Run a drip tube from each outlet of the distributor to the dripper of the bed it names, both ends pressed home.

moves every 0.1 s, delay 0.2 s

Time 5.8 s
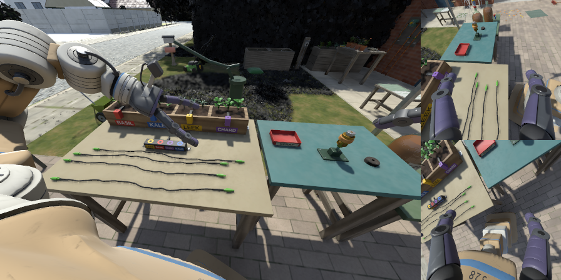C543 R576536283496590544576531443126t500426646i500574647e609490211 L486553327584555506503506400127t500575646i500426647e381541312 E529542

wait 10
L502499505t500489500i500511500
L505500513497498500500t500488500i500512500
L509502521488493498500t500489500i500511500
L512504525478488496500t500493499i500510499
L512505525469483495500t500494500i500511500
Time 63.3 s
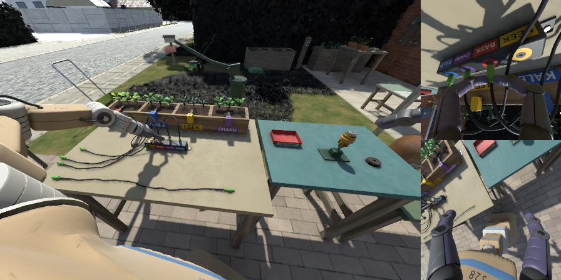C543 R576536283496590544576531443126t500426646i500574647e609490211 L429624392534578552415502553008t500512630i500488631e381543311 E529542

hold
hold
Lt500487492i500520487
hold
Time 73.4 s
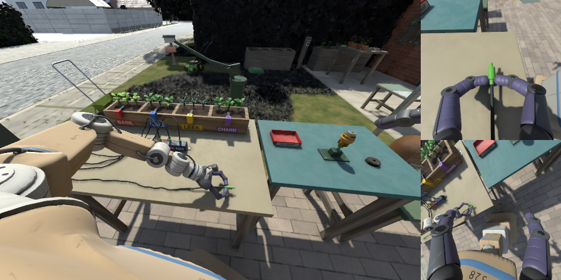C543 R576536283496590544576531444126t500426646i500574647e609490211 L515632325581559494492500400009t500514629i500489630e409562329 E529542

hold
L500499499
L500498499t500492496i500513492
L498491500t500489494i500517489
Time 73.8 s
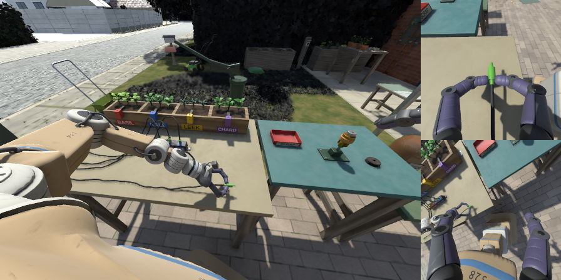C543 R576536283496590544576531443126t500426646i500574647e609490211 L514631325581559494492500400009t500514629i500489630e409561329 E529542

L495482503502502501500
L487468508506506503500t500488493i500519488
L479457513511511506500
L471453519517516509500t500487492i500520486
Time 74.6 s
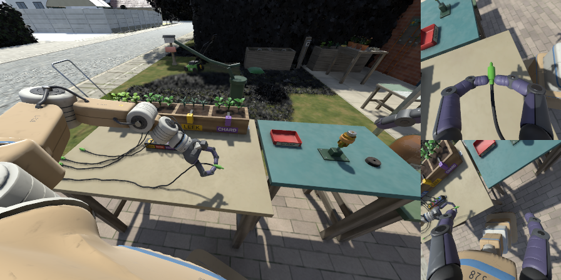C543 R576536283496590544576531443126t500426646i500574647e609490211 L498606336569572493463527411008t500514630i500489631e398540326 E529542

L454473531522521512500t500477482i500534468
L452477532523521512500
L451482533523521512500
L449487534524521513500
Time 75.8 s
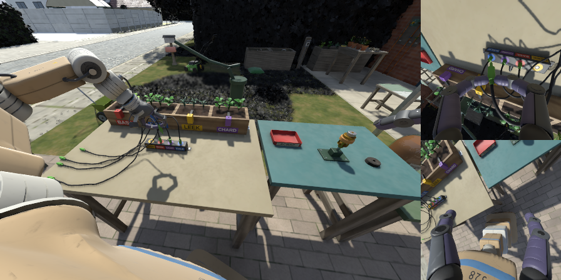C543 R576536283496590544576531444126t500426646i500574647e610490211 L436597378535588531406532515008t500513630i500489631e382536312 E529542

L459536525523519512500
L467541519521516510500
L477540513516512508500
L486532507510507505500
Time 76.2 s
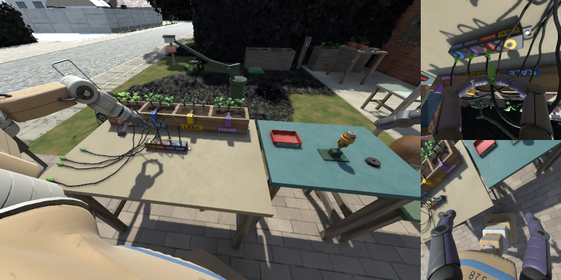C543 R576536283496590544576531444126t500426646i500574647e610490211 L420611390534581547412509547008t500513630i500489631e377542306 E529542

L493520503505503502500
L498509500
Lt500478482i500533469
Lt500481486i500529475
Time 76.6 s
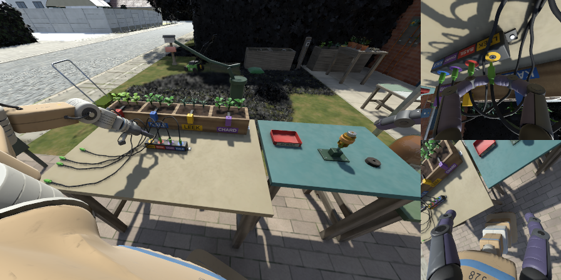C543 R577536283496590544576531443126t500426646i500574647e610490211 L416622392534578552415501553008t500513630i500489631e377543306 E529542

Lt500484489i500526480
Lt500488492i500521485
L500498499t500489493i500519487
hold
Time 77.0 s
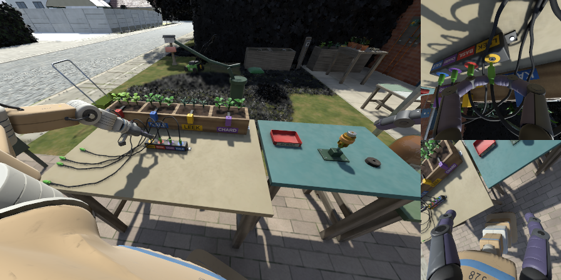C543 R576536283496590544576531443126t500426646i500574647e610490211 L416622392534578552415501553008t500514630i500489631e377544306 E529542

L500497499
hold
hold
hold
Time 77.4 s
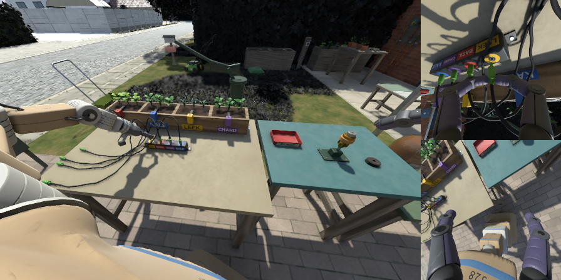C543 R576536283496590544576531443126t500426646i500574647e610490211 L416621392534578552415501553008t500514630i500489631e377544306 E529542

L500500499500500501500
L500502500
L500504500500500501500
L501504499
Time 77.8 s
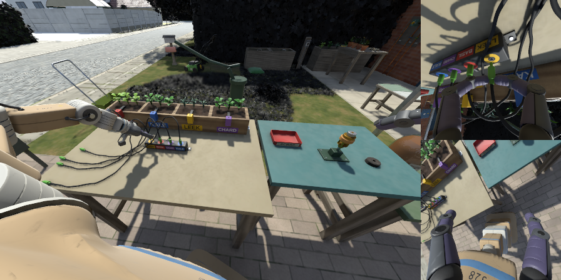C543 R576536283496590544576531443126t500426646i500574647e610490211 L416622393533579552415500553008t500514630i500489631e377544307 E529542

L500505498
L500504498
L500502499
Lt500486491i500522484
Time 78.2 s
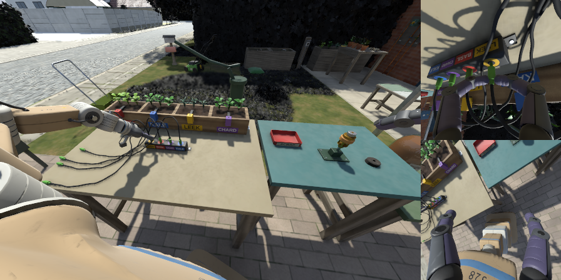C543 R576536283496590544576531443126t500426646i500574647e610490211 L416624393533579552415500553008t500514630i500489631e378544308 E529542

Lt500484489i500525480
Lt500482487i500528477
L500501498t500479484i500532471
L500503498t500477481i500534467
L500505498
L500506498t500477482
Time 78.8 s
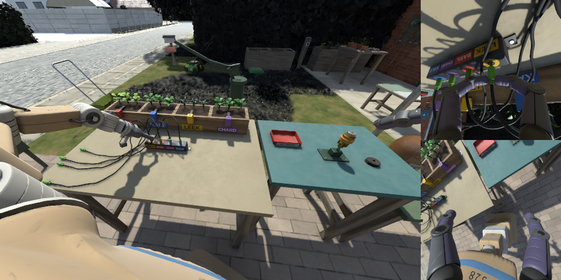C543 R576536283496590544576531443126t500426646i500574647e610490212 L416625393533579552415500553008t500514630i500489631e378544308 E529542

L500507498
L500507498
L500508497
L499508497
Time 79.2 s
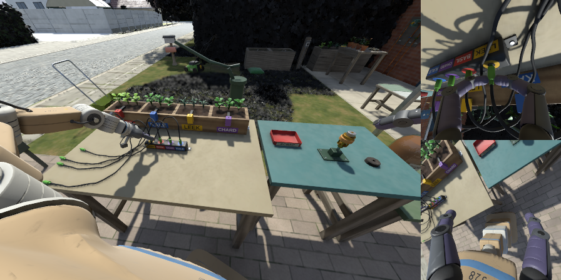C543 R576536283496590544576531444126t500426646i500574647e610490212 L416626393533578553415499553008t500513630i500489631e378544309 E529542

L499510497t500477482i500534469
L499511497
L499512497
L499513497
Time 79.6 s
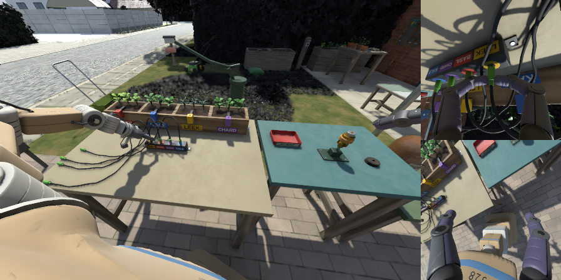C543 R576537283496590544576531444126t500426646i500574647e609490212 L416626394533578553415499553009t500513629i500489631e378544310 E529542

L499513498
L499510497t500476481i500535468
L499509497
hold
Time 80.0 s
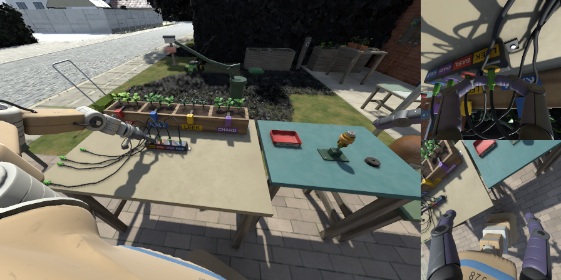C543 R576537283496590544576531443126t500426646i500574647e609490212 L416628394533578553415499553009t500513630i500489631e379545310 E529542

L500507497
hold
hold
L499504497t500477483i500534470
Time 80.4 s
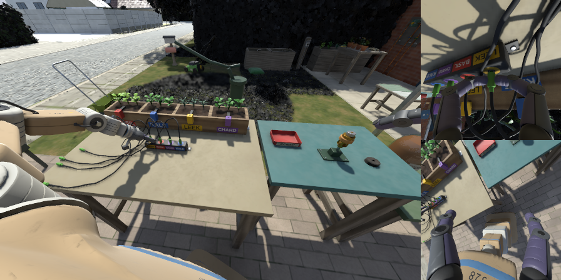C543 R576537283496590544576531444126t500426646i500574647e609490212 L416629394533578553415499553009t500513630i500489631e379545310 E529542

L499501497t500485490i500524482
L500500497t500499497i500504495
L500498497t500508500i500491499
Lt500509501i500489500
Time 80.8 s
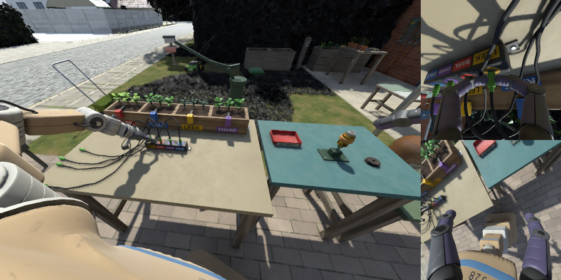C543 R576536283496590544576531443126t500426646i500574647e609490212 L416629393533579552415500553009t500514629i500489630e379545309 E529542

L500497498t500508502i500488502
L500494499t500503501
L501490499
L501488498t500499500i500499501
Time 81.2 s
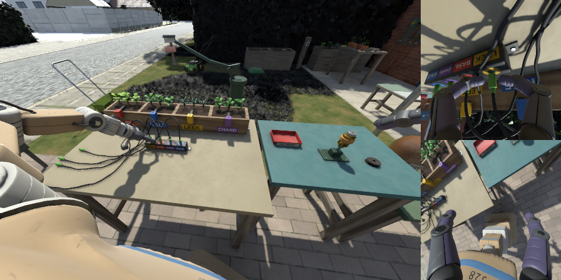C543 R576536283497590544576531443126t500426646i500574647e610490211 L416629393532579552415500553027t500523630i500479630e379545309 E529542

L500488498i500502500
L500491498
hold
hold
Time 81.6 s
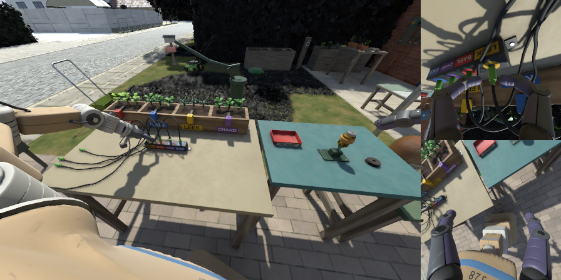C543 R576536283496590544576531443126t500426646i500574647e610490211 L416625393532579552415500553028t500522630i500478631e377544307 E529542

hold
L500500500t500498499i500504499
L500500501t500491495i500515492
L500500501t500497498i500506497
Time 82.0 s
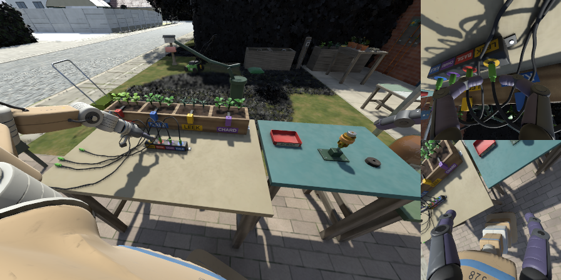C543 R576536283496590544576531443126t500426646i500574647e610490211 L416624392533579552415500553027t500522630i500479631e378544308 E529542

Lt500490495i500515492
Lt500501501i500500502
Lt500503503i500493505
Li500494506
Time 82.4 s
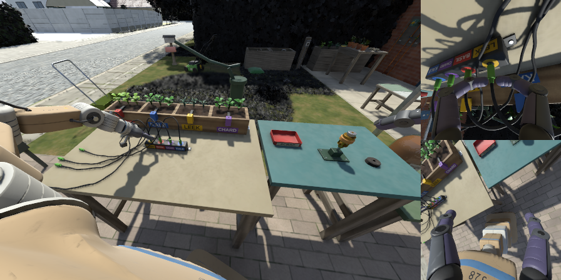C543 R576536283496590544576531443126t500426646i500574647e610490211 L416625393533579552415500553009t500515627i500490625e378544308 E529542

Lt500496500i500503501
Lt500494498i500509497
Lt500495501i500502501
Lt500496499i500504499
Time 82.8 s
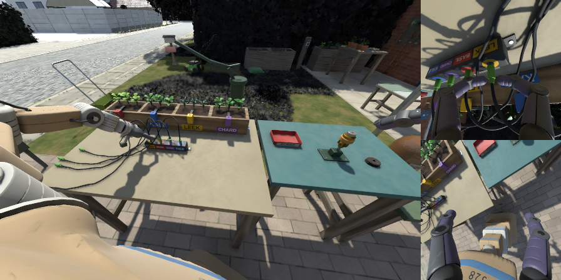C543 R576536283496590544576531443126t500426646i500574647e610490211 L416625393533579552415500553011t500515629i500488629e378544308 E529542

Lt500487493i500518489
Lt500480485i500529475
Lt500478482i500532470
Lt500476481i500534469
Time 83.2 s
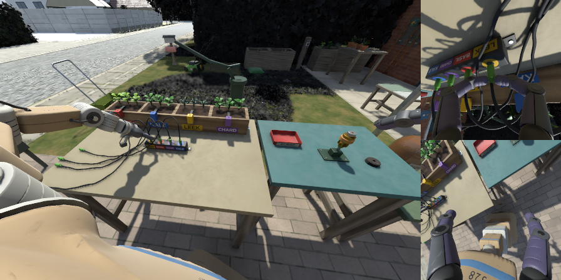C543 R576536283496590544576531443126t500426646i500574647e610490211 L416625393532579552415500553008t500513630i500488630e378544308 E529542

L501498498502500500500
L501498497504500501500
hold
L501499498502500500500
hold
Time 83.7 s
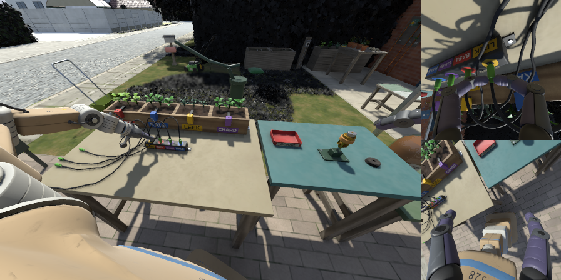C543 R576536283496590544576531443126t500426646i500574647e610490211 L416625393532577555415497553008t500513630i500489631e377544307 E529542

hold
L500502498
L500504498
L500505498
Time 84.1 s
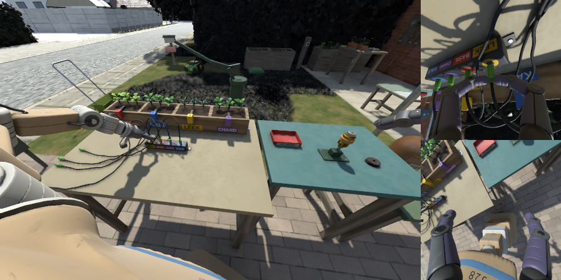C543 R577536283496590544576531443126t500426646i500574647e610490211 L416625393532576556415497553008t500513630i500489631e377544307 E529542

L500507498
L500508498
L500509498
L500510498
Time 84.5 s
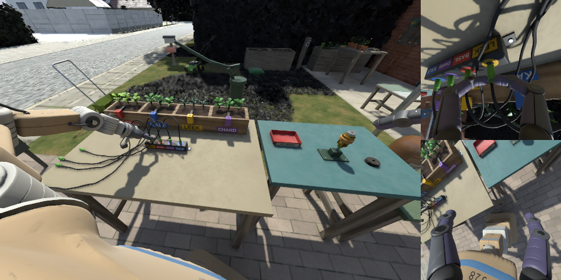C543 R576537283496590544576531443126t500426646i500574647e609490212 L416625394532576556415496553008t500513630i500489630e377544308 E529542

L500511497
L499513497
L499514497i500533470
L499512497
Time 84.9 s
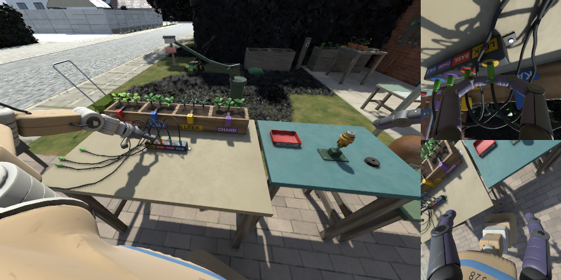C543 R577537283496590544576531443126t500426646i500574647e609490213 L416626394532576557415496553008t500513630i500489630e377545309 E529542

L499511498
L499510498
L499510498
L500510498
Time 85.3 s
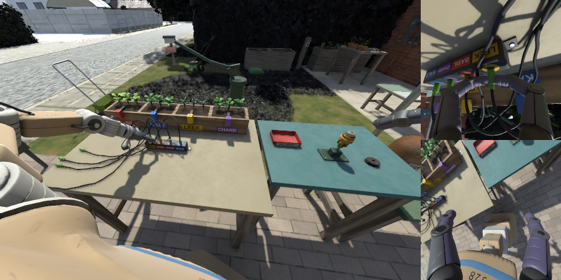C543 R577537283496590544576531443126t500426646i500574647e609490212 L416628394532576556415497553008t500513630i500488630e378545309 E529542

L500511498
hold
hold
hold
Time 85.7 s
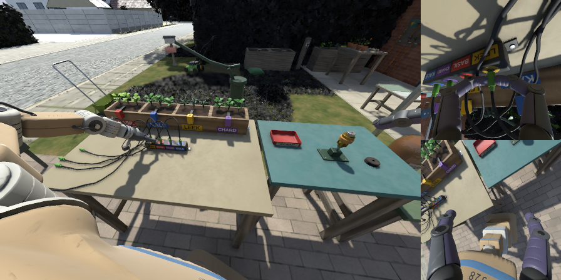C543 R577537283496590544576531444126t500426646i500574647e609490213 L416629394532576557415497553008t500513630i500488630e378545310 E529542

hold
Li500534471
L500505498t500479484i500531475
L500501498t500491493i500516489
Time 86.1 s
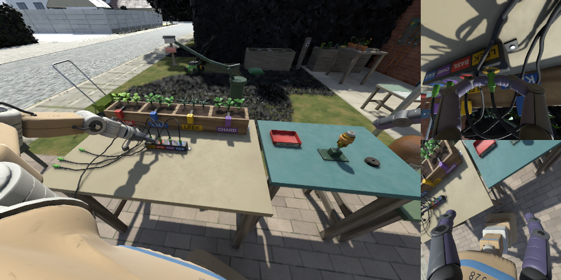C543 R577537283496590544576531444126t500426646i500574647e609490213 L416629394532576556415497553008t500513630i500488630e378545309 E529542

L500499498t500504499i500497499
L499498498t500508501i500490501
Lt500509501i500488501
L500496499t500507501
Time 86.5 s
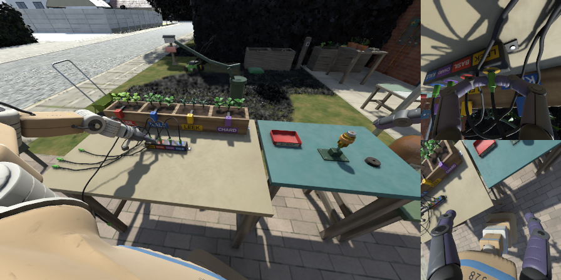C543 R576536283496590544576531443126t500426646i500574647e610490211 L416629393532577555415497553014t500517629i500487629e378545308 E529542

L501492499t500502500i500496501
L501488498i500500501
L501486498t500499500i500501500
L500485499
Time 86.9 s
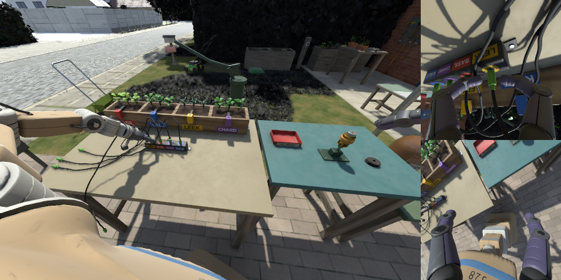C543 R576536283496590544576531443126t500426646i500574647e610490211 L416627393532577556415497553028t500522630i500478631e377545307 E529542

L499489499
hold
hold
hold
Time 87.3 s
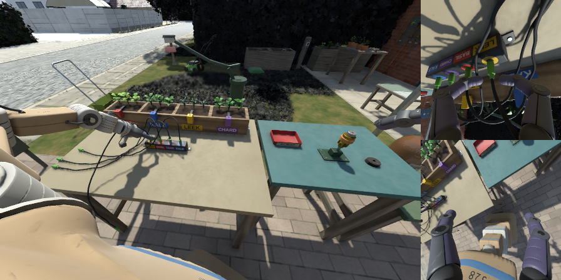C543 R576536283496590544576531443126t500426646i500574647e610490211 L416623393532577556415497553027t500522630i500479631e376544306 E529542

hold
hold
L501500499i500501500
L501501499t500494497i500510496
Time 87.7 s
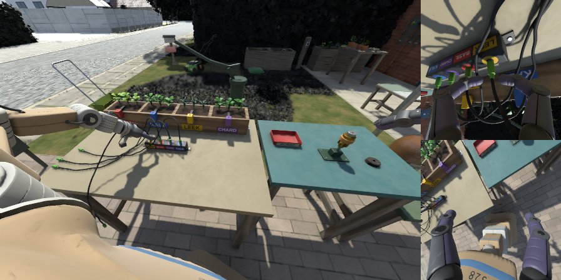C543 R576536283496590544576531443126t500426646i500574647e610490211 L416623393532577556415497553027t500522630i500479631e376544306 E529542

Lt500496500i500504500
Lt500493497i500511495
Lt500500502i500498502
Lt500496498i500508497
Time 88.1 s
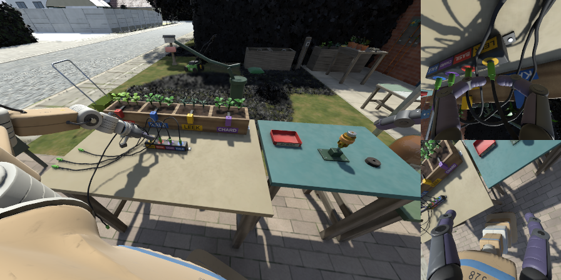C543 R576536283496590544576531443126t500426646i500574647e610490211 L416624393532577556415497553012t500516628i500487628e377544306 E529542

Lt500499502i500501503
Lt500497501i500503502
Lt500497502i500502503
Lt500501501i500504501
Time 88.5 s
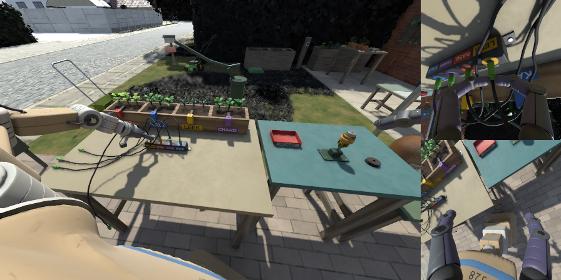C543 R576536283496590544576531443126t500426646i500574647e610490211 L416624393532577556415497553009t500514630i500489630e377544306 E529542

Lt500498498i500505497
Lt500488492i500519486
Lt500478485i500529474
Li500528476
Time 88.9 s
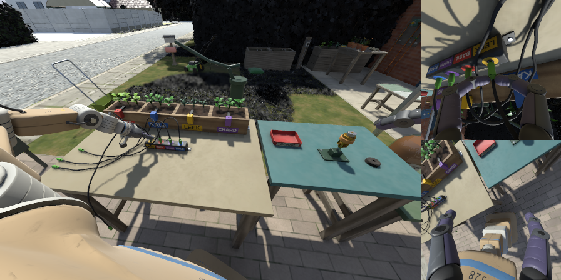C543 R576536283496590544576531443126t500426646i500574647e610490211 L416624393532577556415497553007t500513629i500491631e377544306 E529542

Lt500481487
L500499499501500502500t500479484i500532471
L501499499502500504500t500477482i500535467
hold
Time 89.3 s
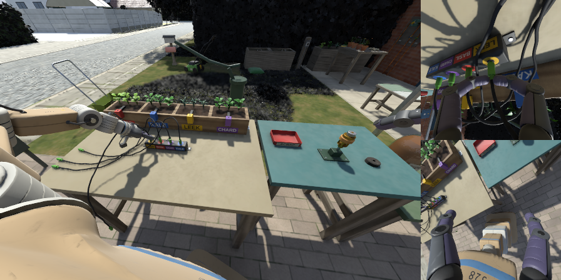C543 R576536283496590544576531443126t500426646i500574647e610490212 L416624393531577556415495553006t500511629i500490631e376544306 E529542

hold
Lt500477481i500536465
hold
L500500499
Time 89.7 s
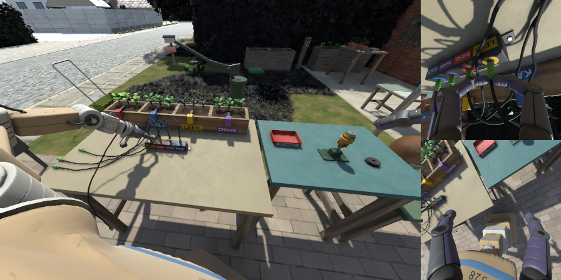C543 R576536283496590544576531443126t500426646i500574647e610490212 L416623393530577557416493553006t500511630i500489632e376544306 E529542

L500502499
L499505499
L499506499
L499508499
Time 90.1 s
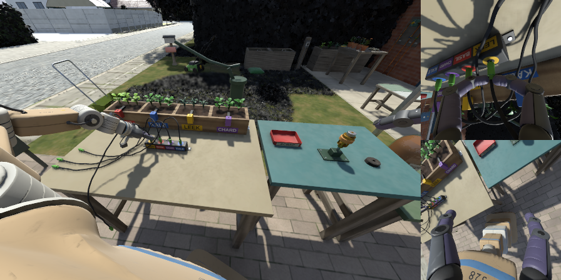C543 R576536283496590544576531444126t500426646i500574647e609490212 L416624393530576557416493553006t500511629i500489632e376544307 E529542

L499509499
L498510498
L498512498
L498513498
